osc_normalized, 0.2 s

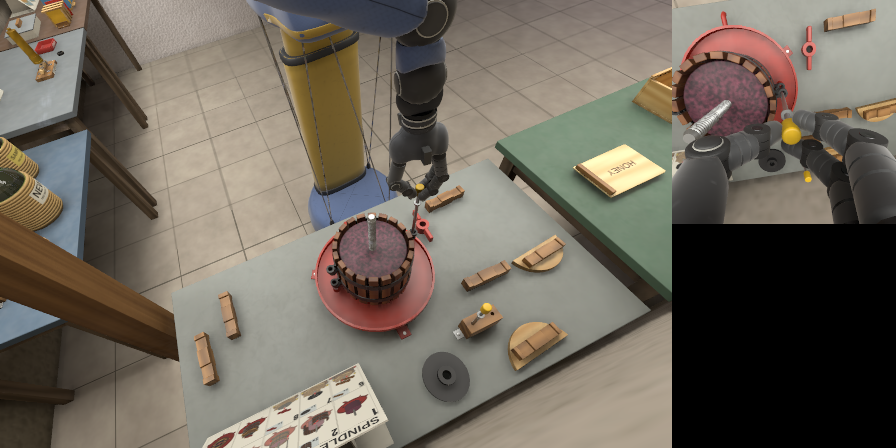R 735 -177 1082, 6 5 -100, 28 96 7, 2, tips 0 -12 175, 15 18 178, -15 8 176. Base. Camera 1077 -493 1631, -54 18 -82, 47 88 -11

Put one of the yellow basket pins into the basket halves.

[-0.004, 0.001, -0.032, 0.000, 0.000, 0.000, 1.00, 0.000, 0.000, 0.000, 0.000, 0.000, 0.000, 0.000, 0.000, 0.000, 0.000, 0.000, 0.000]
